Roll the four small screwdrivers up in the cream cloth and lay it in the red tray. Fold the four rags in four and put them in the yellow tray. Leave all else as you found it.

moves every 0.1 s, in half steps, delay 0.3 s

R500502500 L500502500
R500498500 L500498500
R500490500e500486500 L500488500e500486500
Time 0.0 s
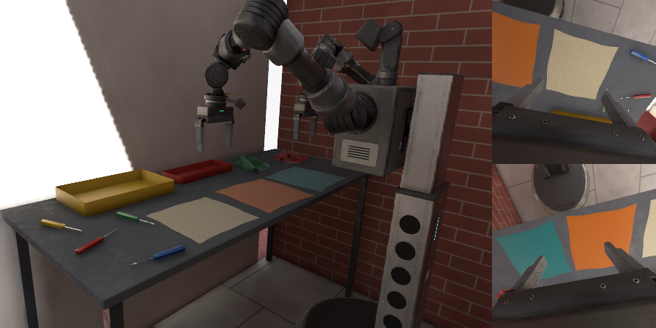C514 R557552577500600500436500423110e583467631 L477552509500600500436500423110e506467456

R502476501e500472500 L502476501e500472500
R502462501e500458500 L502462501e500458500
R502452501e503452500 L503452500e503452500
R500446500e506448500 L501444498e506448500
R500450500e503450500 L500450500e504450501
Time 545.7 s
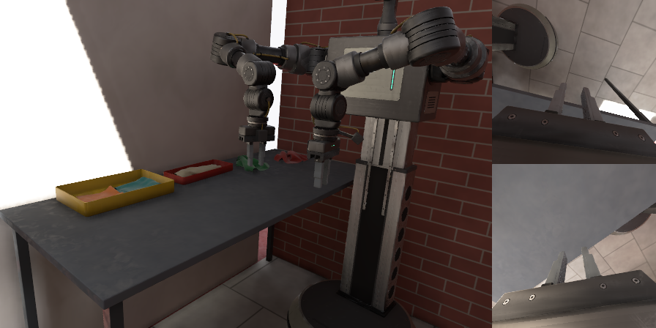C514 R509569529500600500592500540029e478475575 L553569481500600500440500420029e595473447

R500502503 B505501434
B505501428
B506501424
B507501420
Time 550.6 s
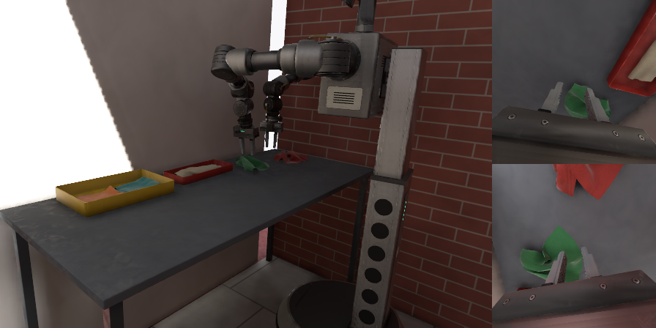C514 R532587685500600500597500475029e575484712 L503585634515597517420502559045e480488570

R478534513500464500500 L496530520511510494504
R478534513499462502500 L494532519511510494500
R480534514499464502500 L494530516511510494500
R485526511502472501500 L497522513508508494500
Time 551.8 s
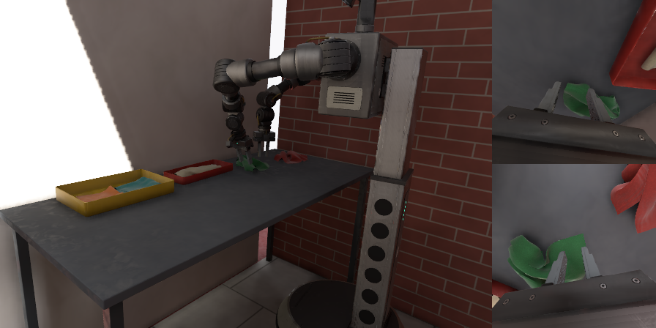C514 R524599691500600500598500521029e569491707 L502595641526593527429500571049e481499569

R499524502
R497530503
R497532503
R497532503
R497524500
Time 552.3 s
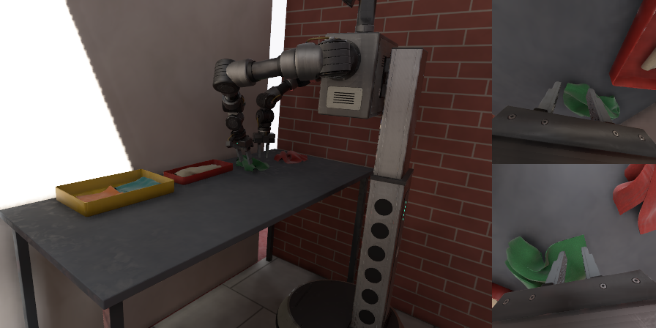C514 R524601691500600500598500521029e568493706 L502595641526593527429500571049e481499569

R497516500
hold
hold
hold
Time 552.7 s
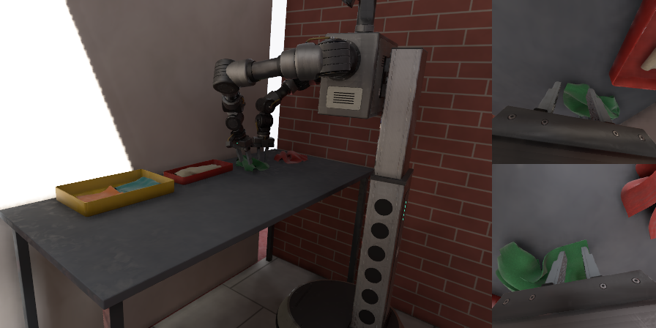C514 R523607691500600500598500521029e568497705 L502595641526593527429500571049e481499569

R502502501
hold
R502502501
R502502501
hold
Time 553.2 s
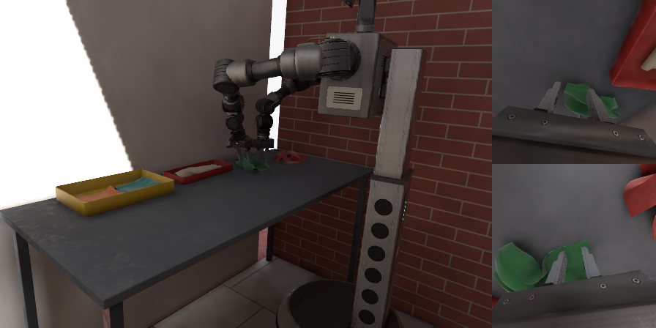C514 R523608691500600500598500521029e568498704 L502595641526593527429500571049e481499569

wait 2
R500504500
R500506500
R501506498
R500506500500500500497
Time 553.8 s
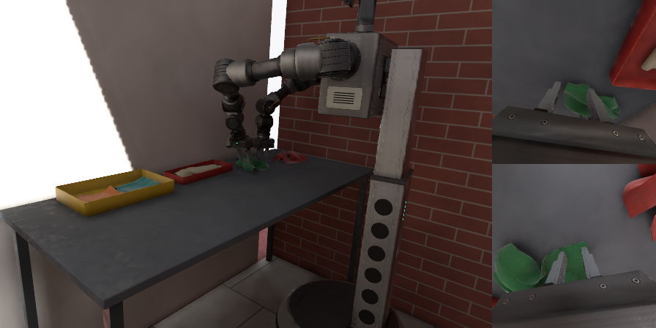C514 R523608692500600500598500521029e568498705 L502595641526593527429500571049e481499569

R500508500500500500493
hold
hold
R500506500
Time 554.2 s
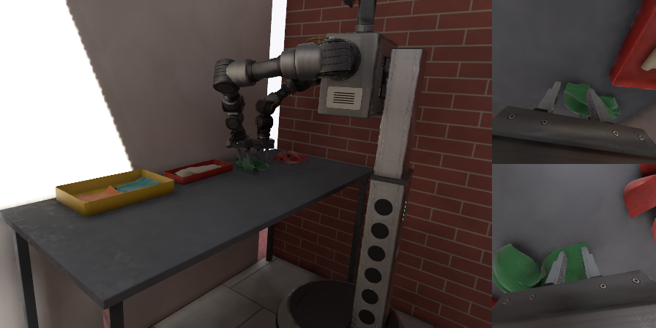C514 R523608692500600500598500521028e568498704 L502595641526593527429500571049e481499569

R500506500500500500495
hold
hold
hold
R501508498500500500495
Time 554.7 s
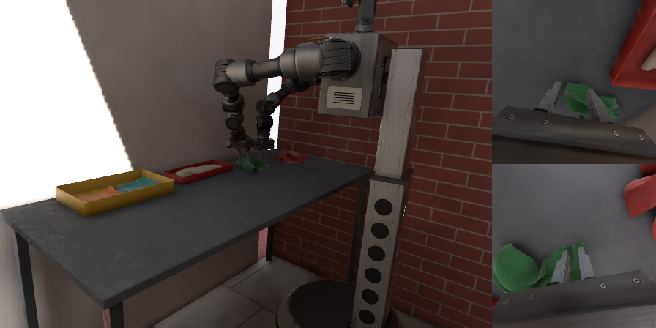C514 R523608692500600500598500521017e568498704 L502595641526593527429500571049e481499569

hold
hold
R500506500
R500506500500500500494
R500506500500500500494
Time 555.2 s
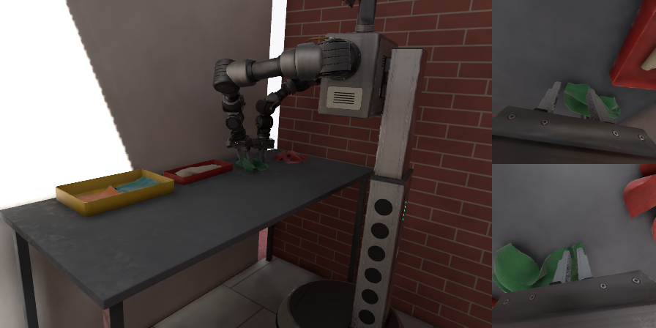C514 R523608692500600500598500521012e568498704 L502595641526593527429500571049e481499569

R501508498500500500495
hold
R500506500
hold
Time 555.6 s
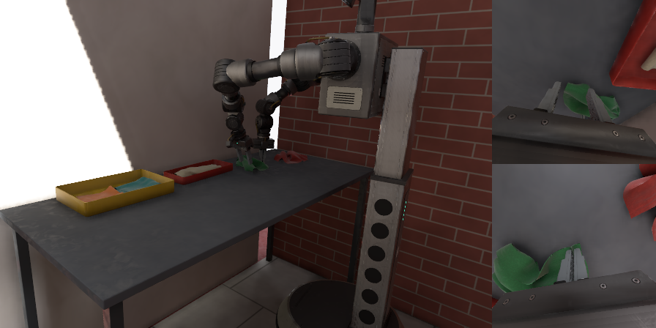C514 R523608692500600500598500521002e568498704 L502595641526593527429500571049e481499569

hold
hold
R500508500
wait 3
R506496500499502502500
R510486498499506502500
R524480497500518500500 L500502500
R539480494500528500500
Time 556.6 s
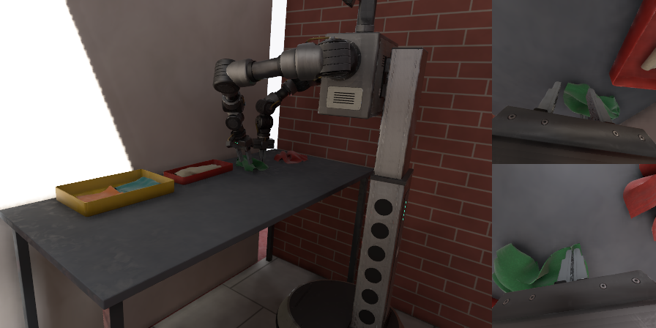C514 R523608692500600500598500521002e568499704 L502595641526593527429500571049e481499569

R548486494500534500500
R549492495498536499500
R549498495498538499500
R548500494500538500500
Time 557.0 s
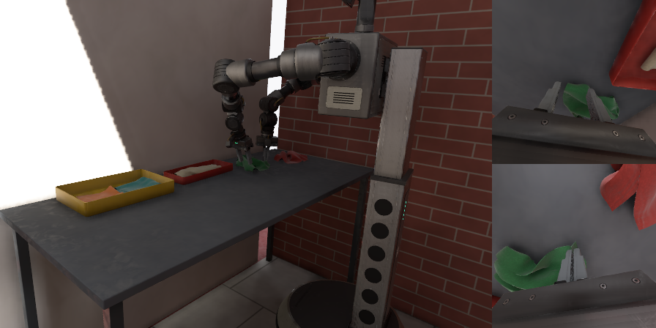C514 R529604691499600500600501507002e572496709 L502595641526593527429500571049e481499569

R549498492500538500500
R550498491500538500500
R553498490500538500500e534500522
R552500489500536500500e531500519
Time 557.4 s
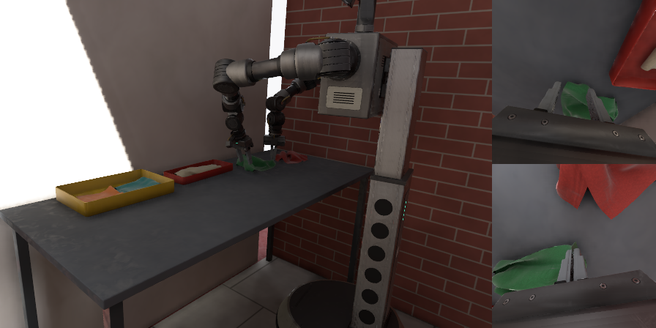C514 R539603690499600500598501481002e579497714 L502595641526593527429500571049e481499569

R551502486498538499500e532506517
R553502485498538499500e535510517
R556504485500538500500e534508516
R557504483500536500500e531508513
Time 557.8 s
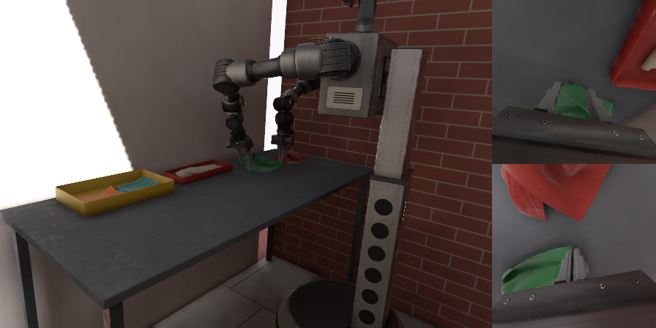C514 R549603687499600500590501456002e587497719 L502595641526593527429500571049e481499569

R555504482500536500500e529508512
R555504482498536499500
R554504480498536499500
R553504482500534500500
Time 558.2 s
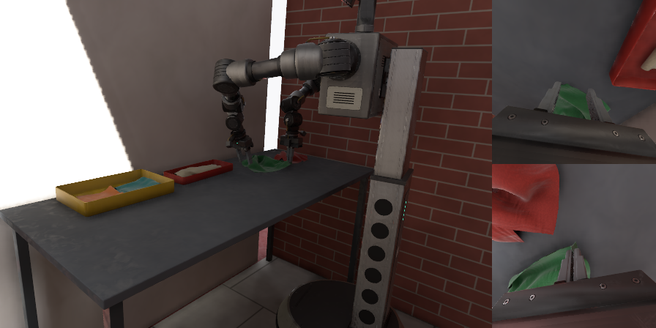C514 R562603684499600500573501432002e595500722 L502595641526593527429500571049e481499569

R539502486500526500500
R525502492500516500500
R511502496
hold
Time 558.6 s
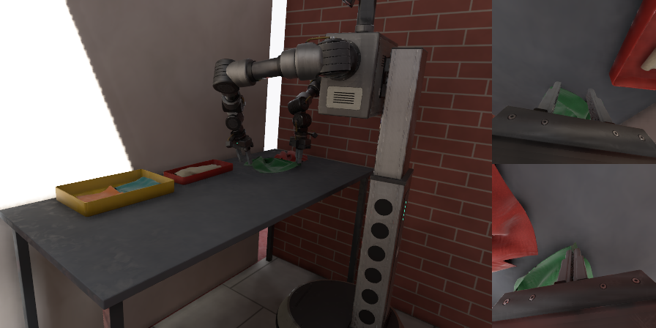C514 R571603680499600500557501418002e599502724 L502595641526593527429500571049e481499569

hold
hold
hold
hold
R497502500
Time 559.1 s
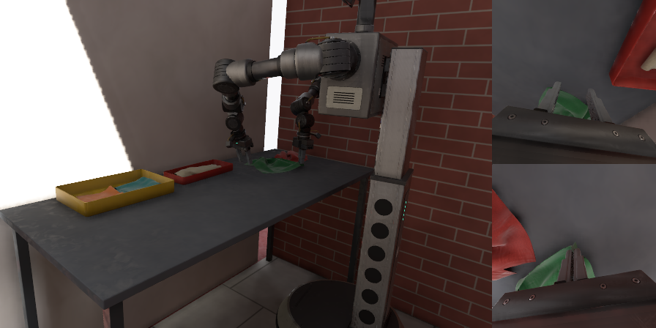C514 R573603680499600500554500416002e601503724 L502595641526593527429500571049e481499569

hold
R498502499
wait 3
L512504505496504505497
L526506509492508509492
L544510517487514515500e533482560
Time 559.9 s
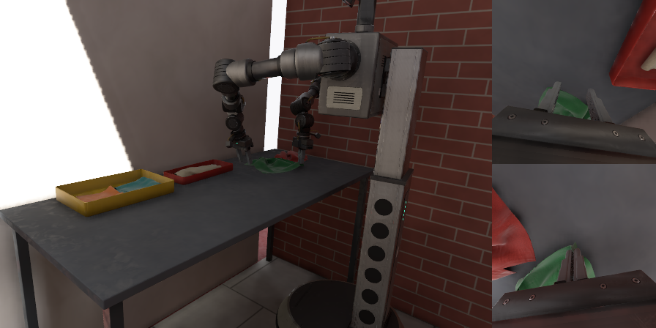C514 R573603679499600500554500416002e601503724 L502595641526593527429500571049e481499569

L554512523485516521493e547480577
L560512525483518523500e561482592
L563512525482520524494e572488591
L559512524482520524500
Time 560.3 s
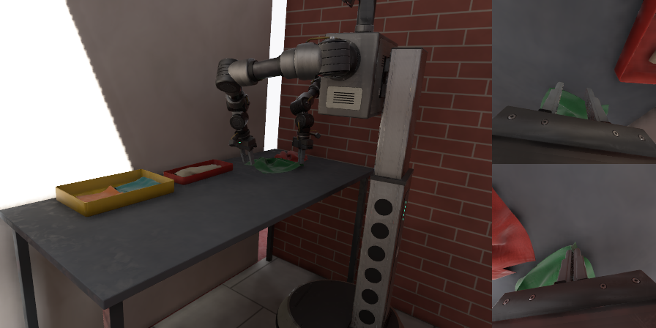C514 R573603679499600500554500416002e601503724 L506596643522595521433499574041e485497576

L557512523483518523500
L542508518487512515500e564510555
L528506511491508511500e544514535
L510504503e518510513
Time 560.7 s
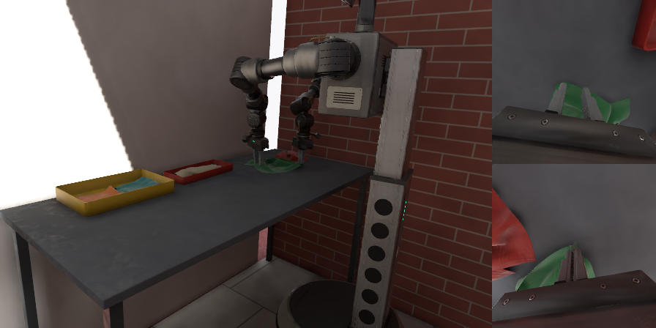C514 R573603679499600500554500416002e601503724 L519598648508599507444499583029e499495594

hold
hold
hold
hold
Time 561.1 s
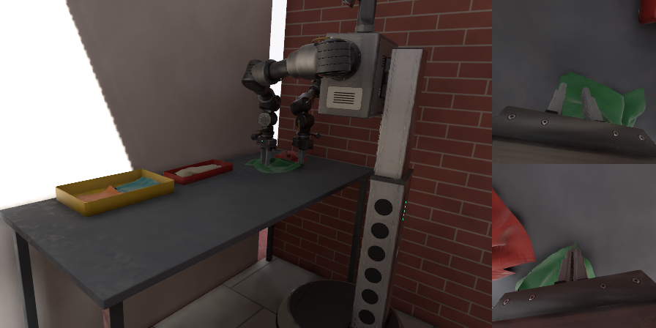C514 R573603680499600500554500416002e601503724 L525599651500600500449500586029e508497602

L504508501500502500500
L507516501500504500500e507518504
L511524502500506500500e510530501
L515528505500508500500e514532502
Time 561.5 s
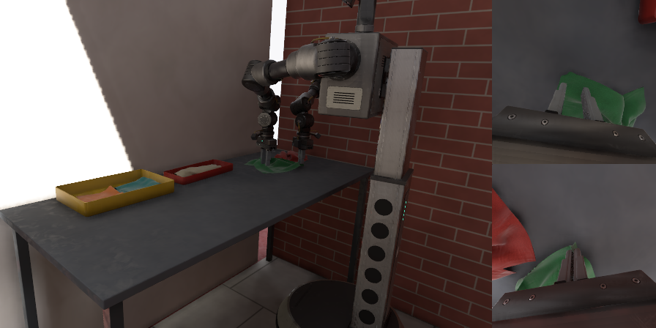C514 R573603679499600500554500416002e601503724 L525599650500600500449500586029e508497602

L516532506500508500500e517534504
L516532506500508500500e519534503
L513524503e513530500
L506514502e507518498
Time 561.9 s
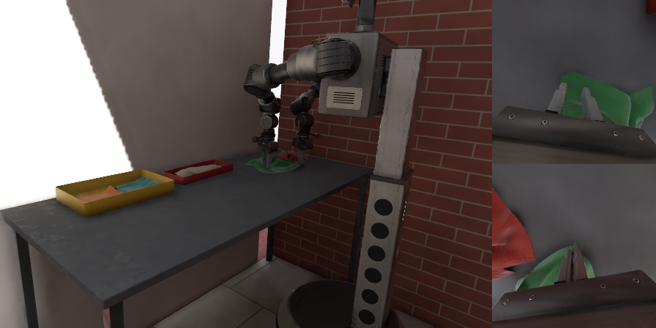C514 R573603679499600500554500416002e601503724 L527603651500600500453500588029e510502602

L503508500502502501500e503510503
L500504500e500502500
L500502500500500500497
L500502500500500500496
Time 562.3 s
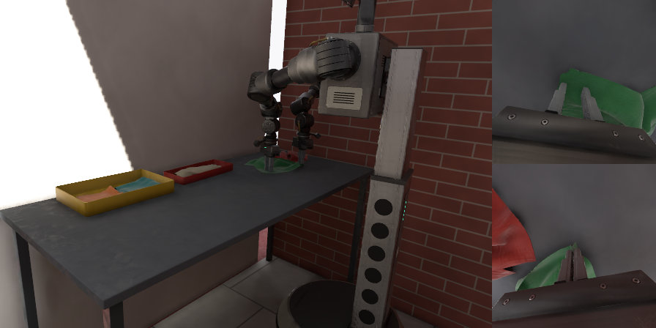C514 R573603679499600500554500416002e601503724 L530608652500600500456500590029e513508602

L500502500500500500509
hold
hold
L500504500
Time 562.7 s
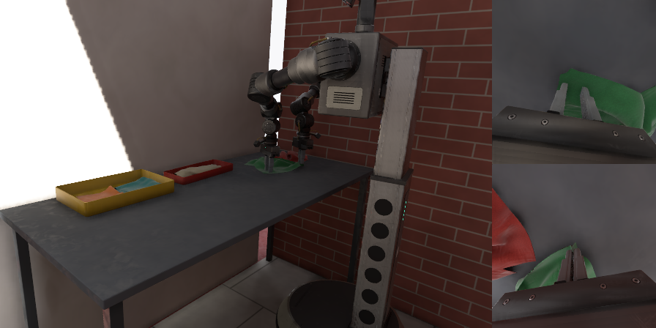C514 R573603679499600500554500416002e601503724 L530608652500600500456500590025e513508602

hold
L501506498
L501506498
L501508498500500500494
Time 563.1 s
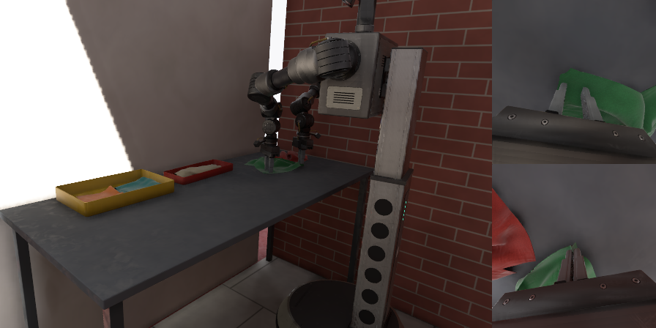C514 R573603679499600500554500416002e601503724 L530608652500600500456500590028e513508602

hold
hold
L500506500
L500506500500500500495
hold
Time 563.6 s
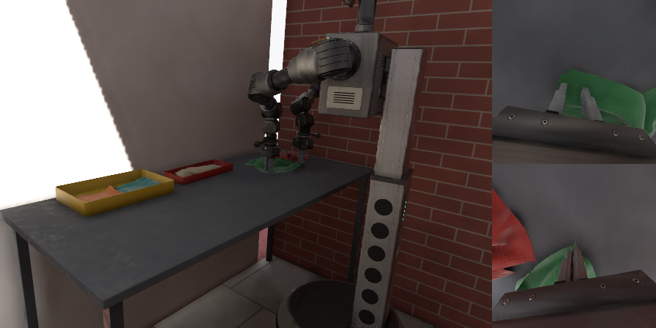C514 R573603679499600500554500416002e601503724 L530608652500600500456500590023e514509602

hold
hold
L499506502500500500495
hold
hold
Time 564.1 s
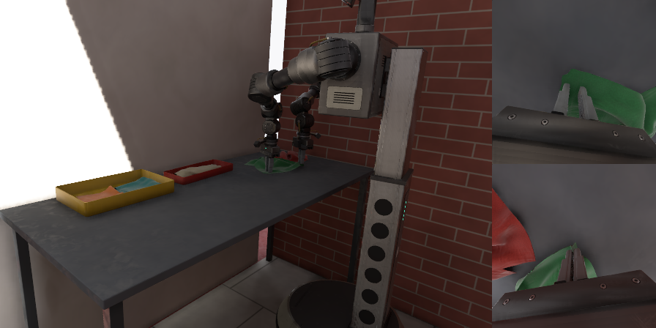C514 R573603679499600500554500416002e601503724 L530608652500600500456500590018e514509602

hold
L500506500500500500494
L500506500500500500494
L500506500500500500495
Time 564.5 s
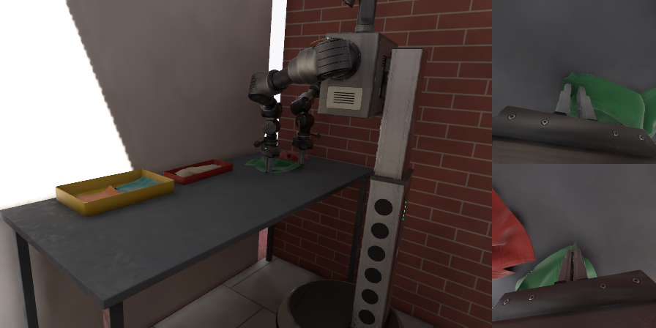C514 R573603679499600500554500416002e601503724 L530608652500600500456500590013e514509602

hold
hold
hold
hold
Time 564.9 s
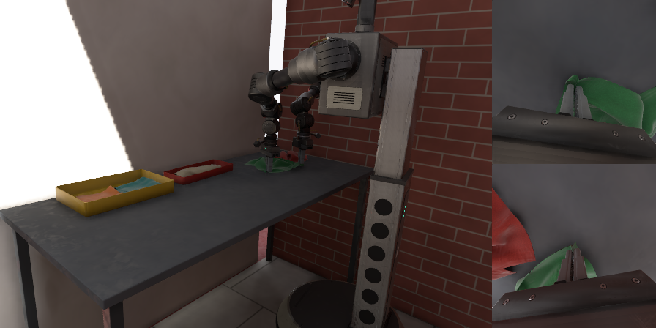C514 R573603679499600500554500416002e601503724 L530608652500600499456500590004e514509602

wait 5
R498492499500502500500 L498490499501496498500
R500482497499502502500 L495472496503492497500
R500466494497504503500 L491448495504490495500
R499452492497504503500 L488430495504490495500
R495440490499504502500e490452505 L487420494503492497500
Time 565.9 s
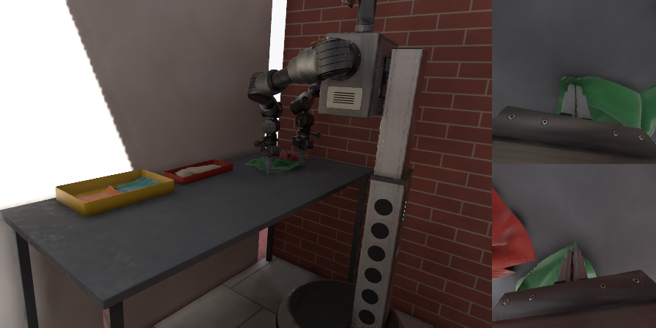C514 R573602679499600500553500415002e601502724 L530607652500600500455500589001e513508602

R492432488500504500500 L487418491
R489426485 L485420490
R487424484498504499500 L484422488500502500500e474430488
R486422483 L485422487e476422488
